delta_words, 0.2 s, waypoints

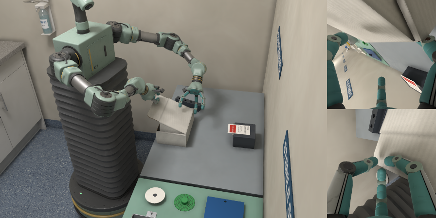R -82 1013 1552, 38 69 62, -53 71 -46, 16, tips 0 -16 147, 14 7 147, -14 9 147. L 120 1070 1509, -20 61 -76, 24 79 57, 127, tips 0 72 146, 62 -36 147, -62 -36 147. Base. Camera 1191, -2 58 82, 100 4 0

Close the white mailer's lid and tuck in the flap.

R left 14 down 42 away 7 tipnear 4 ccw 8 tipright 9 open 1t500500500i500501500m500499499 L left 2 down 1 tipaway 0 open 1t500499500i500500501m500500500 B500500500
